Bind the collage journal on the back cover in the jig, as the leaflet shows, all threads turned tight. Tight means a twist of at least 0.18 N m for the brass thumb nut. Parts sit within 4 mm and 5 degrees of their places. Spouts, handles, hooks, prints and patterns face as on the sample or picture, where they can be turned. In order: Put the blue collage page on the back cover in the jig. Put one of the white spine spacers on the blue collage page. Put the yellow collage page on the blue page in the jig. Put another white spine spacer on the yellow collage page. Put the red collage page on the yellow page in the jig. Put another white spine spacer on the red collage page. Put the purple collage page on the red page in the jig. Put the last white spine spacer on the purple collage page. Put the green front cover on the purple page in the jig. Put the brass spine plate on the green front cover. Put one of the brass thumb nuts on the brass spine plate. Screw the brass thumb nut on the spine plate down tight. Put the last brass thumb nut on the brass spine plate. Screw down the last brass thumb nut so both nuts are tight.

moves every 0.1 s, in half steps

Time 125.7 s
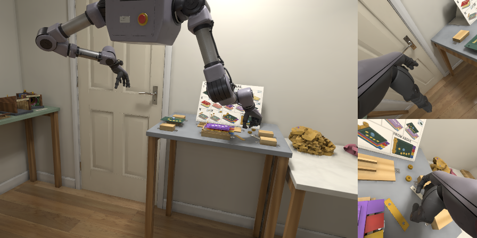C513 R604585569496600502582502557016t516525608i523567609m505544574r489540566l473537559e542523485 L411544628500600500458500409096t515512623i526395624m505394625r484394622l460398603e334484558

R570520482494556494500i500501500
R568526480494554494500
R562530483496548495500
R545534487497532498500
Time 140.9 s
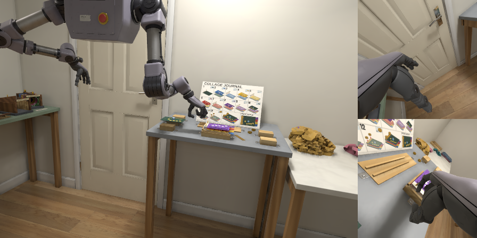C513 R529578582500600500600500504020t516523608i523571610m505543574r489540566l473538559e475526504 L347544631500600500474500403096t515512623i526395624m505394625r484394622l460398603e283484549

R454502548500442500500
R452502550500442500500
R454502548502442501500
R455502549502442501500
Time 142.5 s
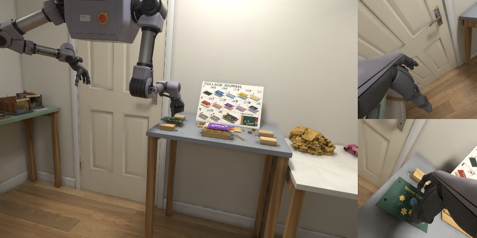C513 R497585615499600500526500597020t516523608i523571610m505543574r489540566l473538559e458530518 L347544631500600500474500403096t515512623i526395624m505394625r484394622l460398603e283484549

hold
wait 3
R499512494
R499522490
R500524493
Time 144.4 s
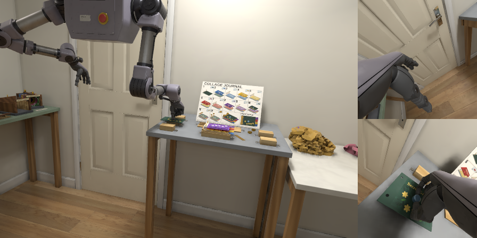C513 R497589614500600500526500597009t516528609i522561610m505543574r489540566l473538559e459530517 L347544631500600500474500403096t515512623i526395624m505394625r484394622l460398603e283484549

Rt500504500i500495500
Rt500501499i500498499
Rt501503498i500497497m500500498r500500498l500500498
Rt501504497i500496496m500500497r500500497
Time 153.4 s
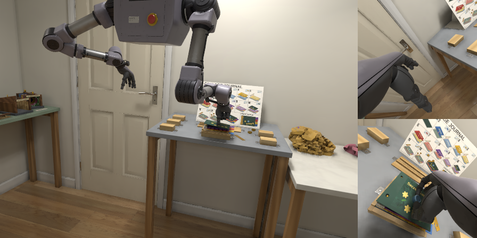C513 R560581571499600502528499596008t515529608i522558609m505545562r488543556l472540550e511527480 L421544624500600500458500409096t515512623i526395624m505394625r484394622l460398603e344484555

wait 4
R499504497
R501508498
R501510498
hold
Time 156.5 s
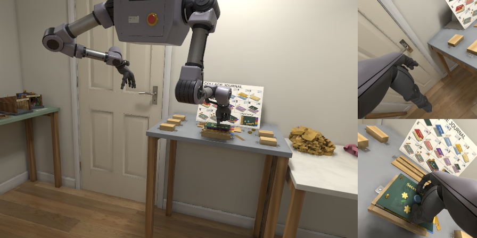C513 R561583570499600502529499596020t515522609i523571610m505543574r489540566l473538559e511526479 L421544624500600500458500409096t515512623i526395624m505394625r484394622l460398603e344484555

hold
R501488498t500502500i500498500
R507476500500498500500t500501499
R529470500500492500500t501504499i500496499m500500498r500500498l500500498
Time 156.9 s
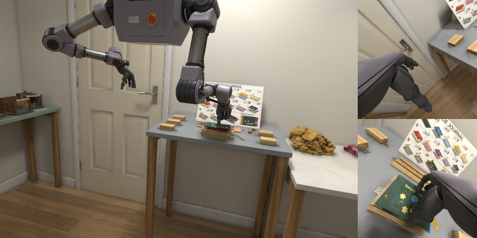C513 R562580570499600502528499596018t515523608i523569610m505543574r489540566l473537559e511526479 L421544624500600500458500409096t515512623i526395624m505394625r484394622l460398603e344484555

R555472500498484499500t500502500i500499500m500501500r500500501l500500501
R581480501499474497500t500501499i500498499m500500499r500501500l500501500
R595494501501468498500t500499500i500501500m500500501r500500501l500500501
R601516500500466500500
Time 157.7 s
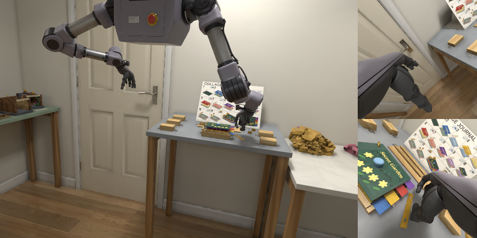C513 R591589571500600501489499599016t516525609i523568610m505544574r489540566l473538559e555520479 L421544624500600500458500409096t515512623i526395624m505394625r484394622l460398603e344484555

R504548501500492500500
R500526500
R500508500
R500500500
hold
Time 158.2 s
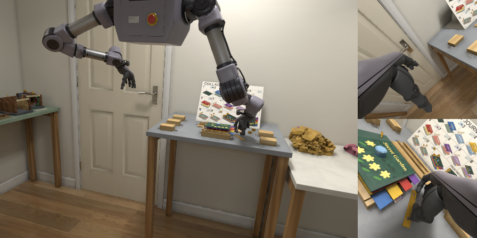C513 R592594571500600501487499599016t516525609i523568610m505544574r489540566l473538559e554522482 L421544624500600500458500409096t515512623i526395624m505394625r484394622l460398603e344484555

hold
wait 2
R500512500
R500522500
R500524500
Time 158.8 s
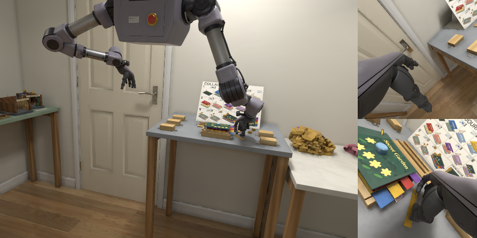C513 R591596571500600502487499599016t516525609i523568610m505544574r489540566l473538559e553523483 L421544624500600500458500409096t515512623i526395624m505394625r484394622l460398603e344484555

R500520500502498501500
hold
hold
hold
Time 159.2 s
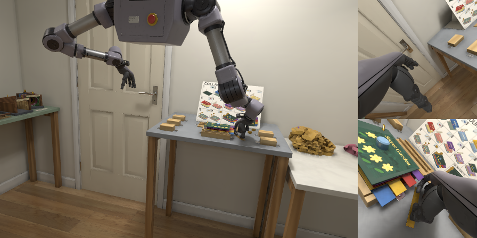C513 R592598571499600502486498599016t516525608i523568610m505544574r489540566l473538559e553523484 L421544624500600500458500409096t515512623i526395624m505394625r484394622l460398603e344484555

R502504497
R504504491
R508502484t499499501
R510502478
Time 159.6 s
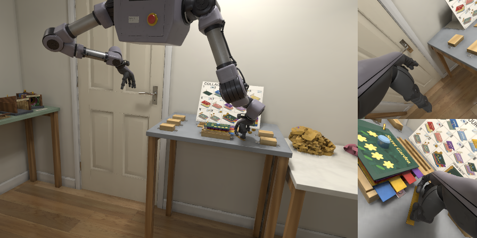C513 R593598569499600502486498599015t516526608i523568610m505544574r489540566l473538559e554522483 L421544624500600500458500409096t515512623i526395624m505394625r484394622l460398603e344484555

R511504476t499498501
R512504474
R515504474t500497501
R513504473
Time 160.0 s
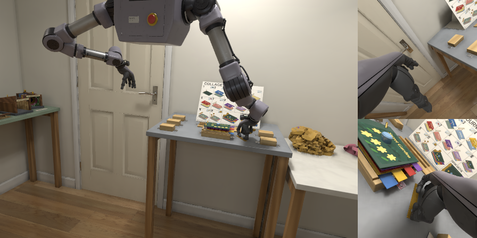C513 R595598564500600502486498599015t515526608i523568610m505544574r489540566l473538559e557520480 L421544624500600500458500409096t515512623i526395624m505394625r484394622l460398603e344484555

R513504473
R513504473
R512504474
R511504476
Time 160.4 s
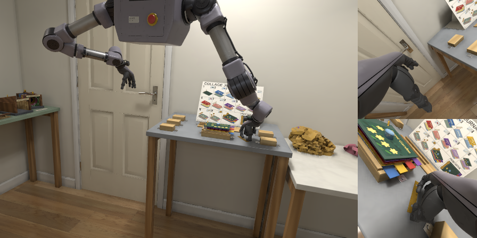C513 R598598560500600502486498599016t516525608i523568610m505544574r489540566l473538559e560517476 L421544624500600500458500409096t515512623i526395624m505394625r484394622l460398603e344484555

R509504479
Rt499498502
hold
hold
R498494499
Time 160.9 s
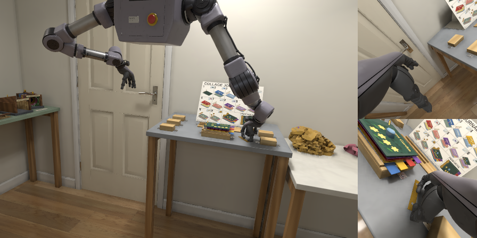C513 R599598558500600502486498599016t515525608i523568610m505544574r489540566l473538559e561515475 L421544624500600500458500409096t515512623i526395624m505394625r484394622l460398603e344484555

R499486497
R499480497
R500480500t501501499
R499488502
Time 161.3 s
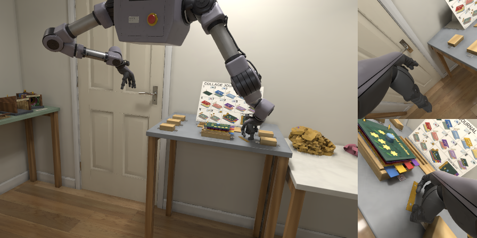C513 R599595558500600502486498599018t515523610i523568610m505544574r489540566l473538559e563514472 L421544624500600500458500409096t515512623i526395624m505394625r484394622l460398603e344484555

hold
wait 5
R503500499
hold
R501500498
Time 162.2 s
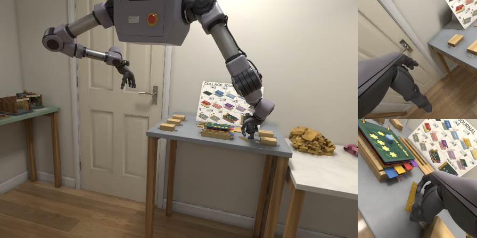C513 R599594558500600502486498599017t516524609i523568610m505544574r489540566l473538559e563513472 L421544624500600500458500409096t515512623i526395624m505394625r484394622l460398603e344484555

hold
hold
R500492500498506499500
R500486500498516499500
R498488499500532500500
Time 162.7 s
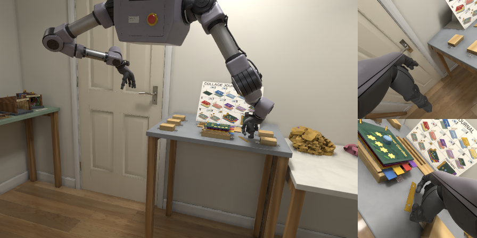C513 R599593557500600501491499600017t516524609i523568610m505544574r489540566l473538559e563513471 L421544624500600500458500409096t515512623i526395624m505394625r484394622l460398603e344484555

R497494501500548500500
R495498504500556500500
R495498504500558500500
R496500502498558499500
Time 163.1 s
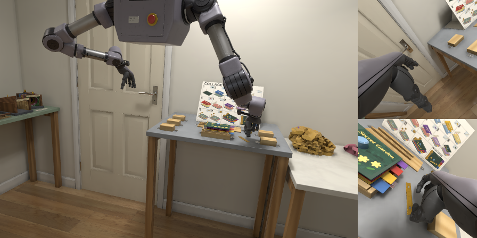C513 R599592558500600501528499596017t516524609i523568610m505544574r489540566l473538559e553517469 L421544624500600500458500409096t515512623i526395624m505394625r484394622l460398603e344484555

R496502502498556499500
R495502504499558497500
R495502504498558499500
R496502502500558500500
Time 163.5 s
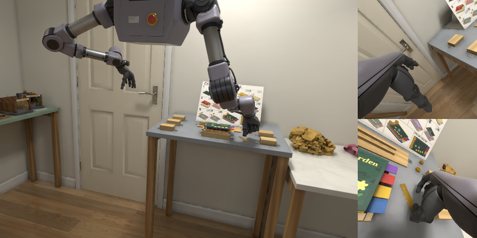C513 R598592558500600500564500577017t516524609i523568610m505544574r489540566l473538559e541523472 L421544624500600500458500409096t515512623i526395624m505394625r484394622l460398603e344484555

R496502502500556500500
R496502502500556500500
R495502504498558499500
R497502501498556499500
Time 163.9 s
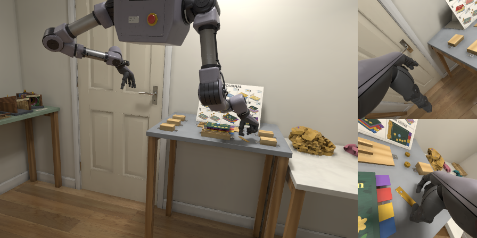C513 R597592558500600500589500546017t516524609i523568610m505544574r489540566l473538559e532527480 L421544624500600500458500409096t515512623i526395624m505394625r484394622l460398603e344484555

R497504501500554500500
R499508502499546502500
R499512502499534502500
R500508500500518500500
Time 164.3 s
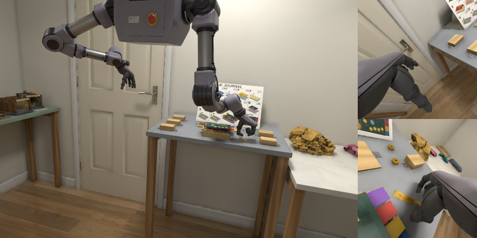C513 R597594559500600500599500514017t516524609i523568610m505544574r489540566l473538559e528530488 L421544624500600500458500409096t515512623i526395624m505394625r484394622l460398603e344484555

R498504499
hold
hold
hold
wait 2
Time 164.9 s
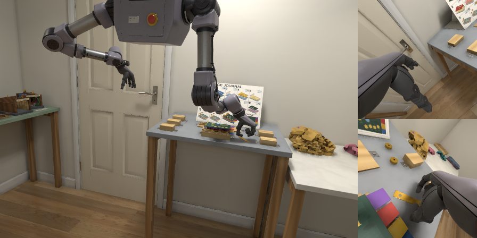C513 R597594559500600500599500512017t516524609i523568610m505544574r489540566l473538559e527530489 L421544624500600500458500409096t515512623i526395624m505394625r484394622l460398603e344484555

R501510503498502499500
R501522503
R499524504
R500518500
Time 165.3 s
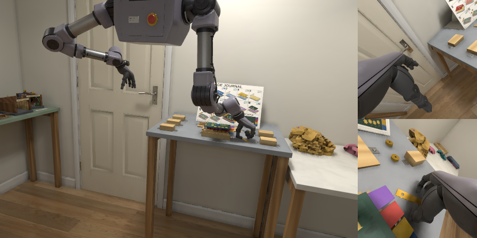C513 R597598559500600499599500511017t516524609i523568610m505544574r489540566l473538559e527530491 L421544624500600500458500409096t515512623i526395624m505394625r484394622l460398603e344484555

hold
hold
Rt500501500i500498500
Rt500505500i500495500
hold
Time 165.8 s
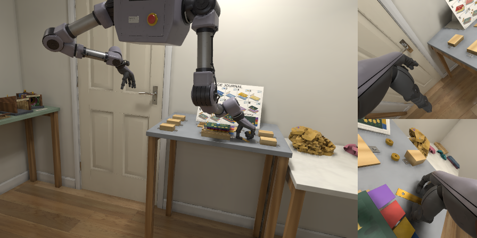C513 R597598559500600499599500511015t516525609i523566610m505544574r489540566l473538559e527530491 L421544624500600500458500409096t515512623i526395624m505394625r484394622l460398603e344484555

Ri500495500
Ri500495500
Rt500501500i500495500
Rt500502500i500495500
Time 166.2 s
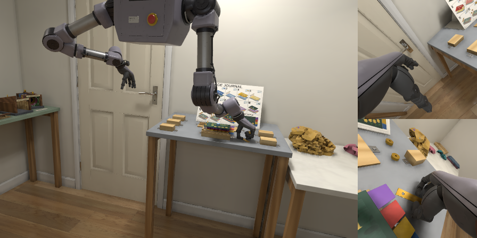C513 R597598559500600499599500511008t516529609i522560610m505544574r489540566l473538559e527530491 L421544624500600500458500409096t515512623i526395624m505394625r484394622l460398603e344484555

Rt500503500i500495500
Rt500504500i500495500
Rt500501499i500499499
Rt500503498i500497497m500500499r500500499l500500499
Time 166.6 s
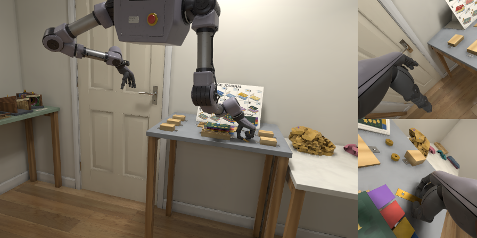C513 R597598559500600499599500511005t516530609i522557610m505544574r489540566l473538559e527530491 L421544624500600500458500409096t515512623i526395624m505394625r484394622l460398603e344484555

Rt501505497i500495496m500500497r500500497l500500497
Rt500505498
Rt500506498i499494497m500500497r500500497
Rm500500497r500500497l500500498
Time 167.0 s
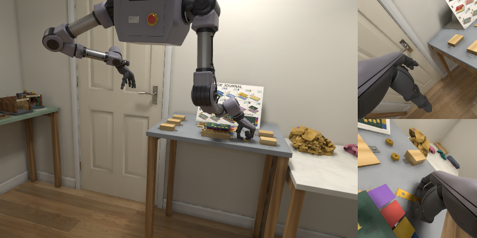C513 R597598559500600499599500511005t516530609i522557610m505544571r489540562l473538557e527530491 L421544624500600500458500409096t515512623i526395624m505394625r484394622l460398603e344484555

Rm500500497l500500498
Rm500500497r500500497l500500498
R500498500m500500497r500501497l500500498
R500486500
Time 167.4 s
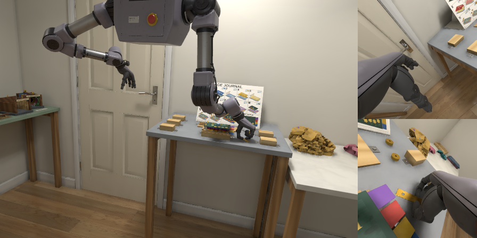C513 R597598559500600499599500511006t515530609i522557610m505544567r488541558l473538554e527530491 L421544624500600500458500409096t515512623i526395624m505394625r484394622l460398603e344484555

R500470500500498500500m500500497r500501498l500501498
R497448501500488500500
R493432503500472500500
R491432503500454500500m500501498r500501499l500501499
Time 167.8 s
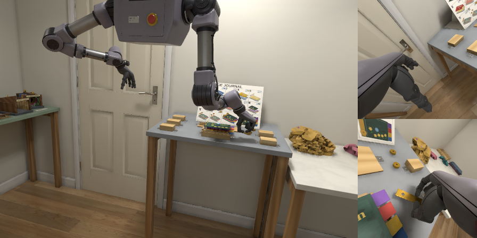C513 R596587559501600499597500524006t515530609i522557610m505544564r488541557l473538552e527529486 L421544624500600500458500409096t515512623i526395624m505394625r484394622l460398603e344484555

R487442506499444502500
R481450507499440502500
R475454509502438501500t501506497r500501499l500501499
R466462511502438501500
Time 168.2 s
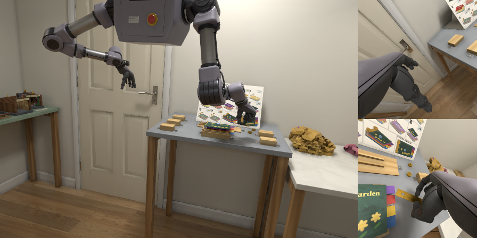C513 R591577561501600499578500563006t515530609i522557610m505545563r488543556l472540551e532525475 L421544624500600500458500409096t515512623i526395624m505394625r484394622l460398603e344484555

R460470514502438501500
R455478518502436501500
R453486517499436502500
R453494517499438502500
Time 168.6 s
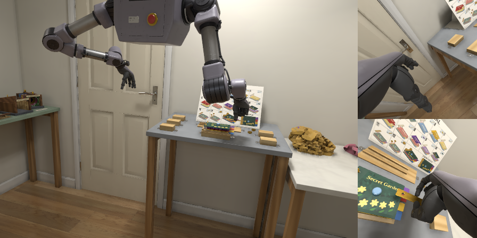C513 R582572564501600499542500591006t516530609i522557610m505545563r488543556l472540551e536522470 L421544624500600500458500409096t515512623i526395624m505394625r484394622l460398603e344484555

R452498518501438503500
R450500517501438503500
R449500519502436501500
R451500520502436501500
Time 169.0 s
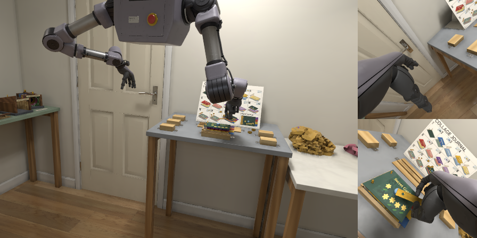C513 R571572568501600500498500600006t516530609i522557610m505545563r488543556l472540551e539522470 L421544624500600500458500409096t515512623i526395624m505394625r484394622l460398603e344484555

R452500518499438502500
R452500518499438502500
R452502518499438502500
R449502519499436502500
